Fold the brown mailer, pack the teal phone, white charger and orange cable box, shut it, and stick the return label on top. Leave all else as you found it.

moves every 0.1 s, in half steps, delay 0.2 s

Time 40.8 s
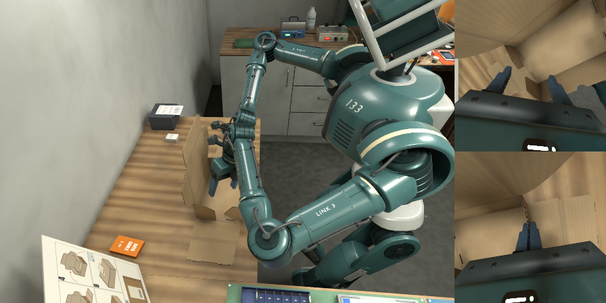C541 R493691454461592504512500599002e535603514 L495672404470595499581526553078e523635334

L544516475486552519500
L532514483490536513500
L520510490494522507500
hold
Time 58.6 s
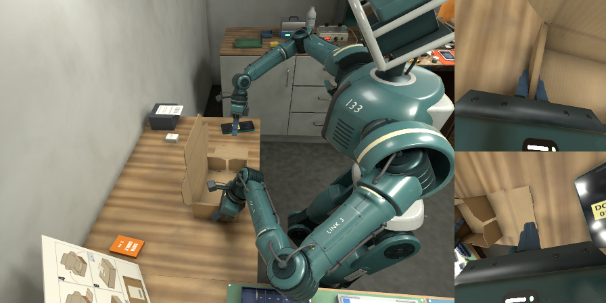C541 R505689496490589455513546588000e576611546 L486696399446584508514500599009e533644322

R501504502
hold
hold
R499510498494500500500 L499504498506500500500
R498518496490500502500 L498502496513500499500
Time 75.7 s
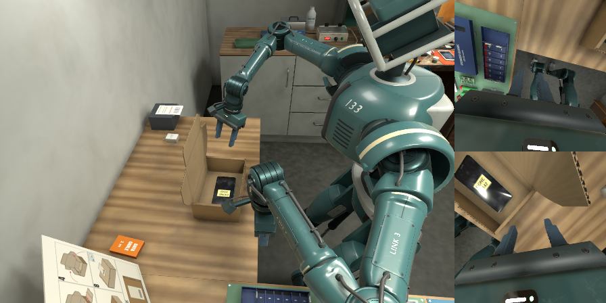C541 R496673468476597491429488569057e549599530 L521667358500600500506500600025e554622292

R448502589488548518500e538516523
R411504563488550518500e492510497
R390504539489550515500e455508475
R379502526487550516500e439506462
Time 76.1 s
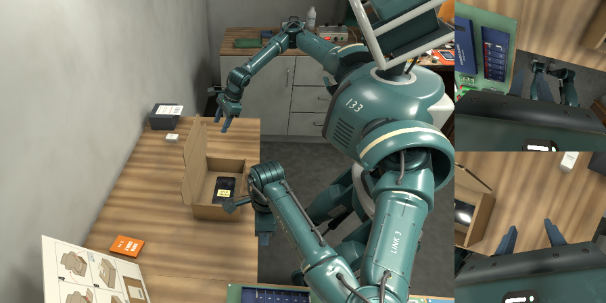C541 R488673490461592494460489591057e565602541 L522667358500600500506500600025e554621292

R378500524488550518500
R380502528490548517500
R382502534492540516500
R387508536492530512500e440522443
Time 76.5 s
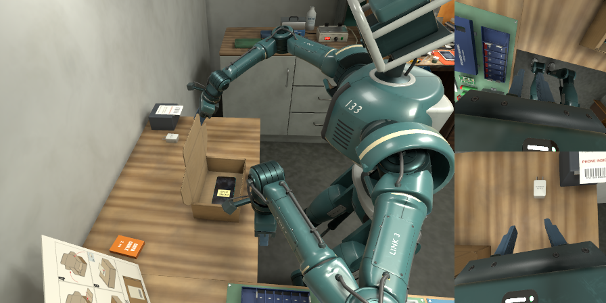C541 R459674498449586504502496600057e550605531 L522667358500600500506500600025e554622292

R396530532494516507500e438530433
R417550524
R454556510501500502500
R484548502
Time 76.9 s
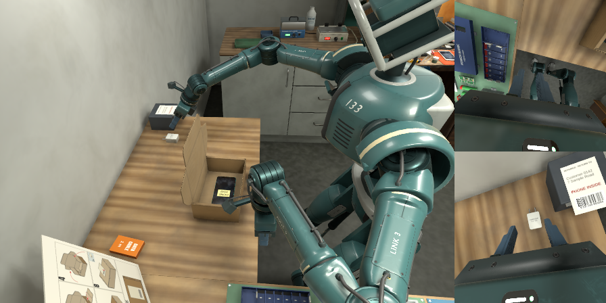C541 R438680505446583508516501599057e538612518 L521667358500600500506500600025e554621292

R497526497
hold
hold
hold
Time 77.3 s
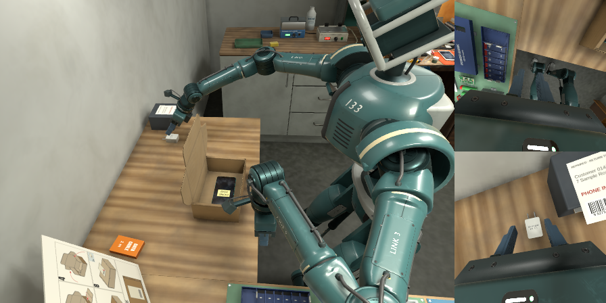C541 R436687505445583509516500599057e536616515 L522667358500600500506500600025e554621292

hold
hold
R499500498
L499500498
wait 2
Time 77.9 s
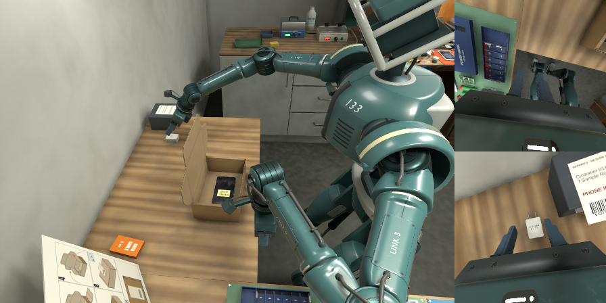C541 R436687505445583509516500599057e536616515 L521667358500600500506500600025e554621292

R500504500
R503518503
R506536504
R504544505
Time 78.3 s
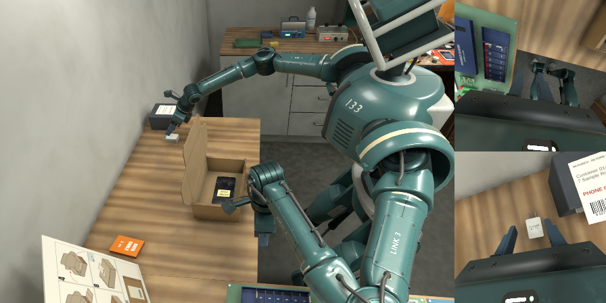C541 R436688505445583509516500599057e536617515 L521667358500600500506500600025e554621292

R501542502
R500534500
R500524500
R500512500
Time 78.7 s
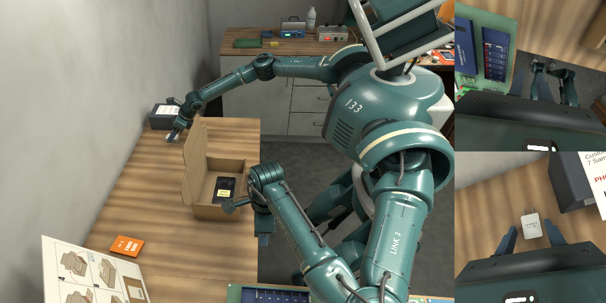C541 R437697506445583509516500599057e536622513 L521667358500600500506500600025e554621292

R500506500
hold
R500500500500502500474
hold
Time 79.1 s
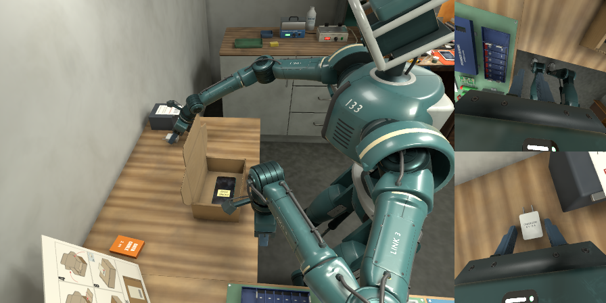C541 R437699506445583509516500599057e535623512 L521667358500600500506500600025e554621292

hold
hold
hold
hold
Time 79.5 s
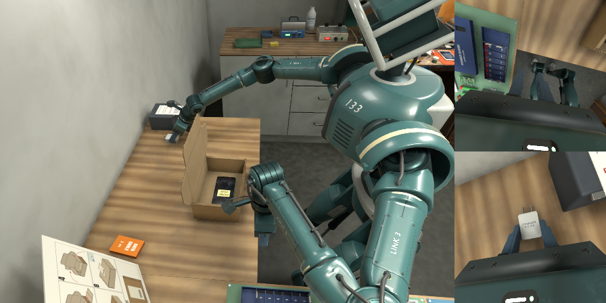C541 R437699506445583509517500599038e535623512 L521667358500600500506500600025e554621292

R500498500500500500491
R500492500
R500482500
R500468500
R500458500
R500468500e501474508
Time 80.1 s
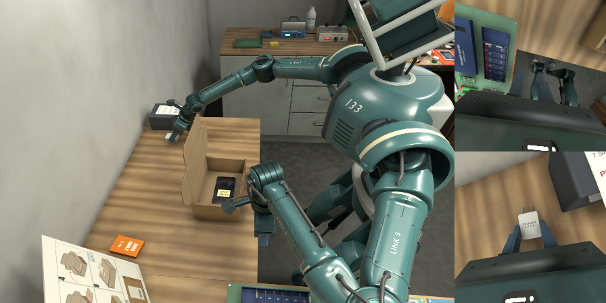C541 R437697506445583509517500599037e536622513 L521667358500600500506500600025e554621292

Re499490503
hold
hold
R500476500
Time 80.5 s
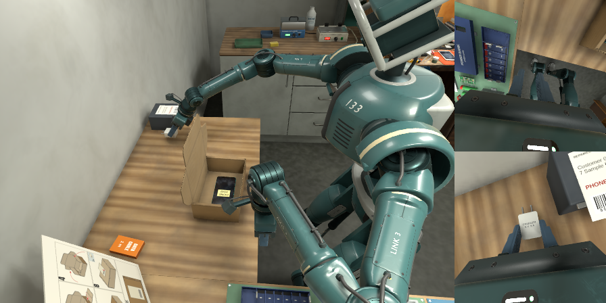C541 R437691506445583509517500599037e536619515 L521667358500600500506500600025e554622292

R504448500
R524424495
R549422488e537442552
R580446480e550448559
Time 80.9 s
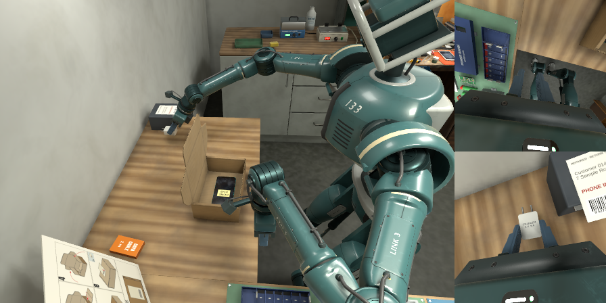C541 R437686506445583509517500599037e537616517 L521667358500600500506500600025e554622292

R601478473500498500500
R613496471
R615496470
R617500469e558492541
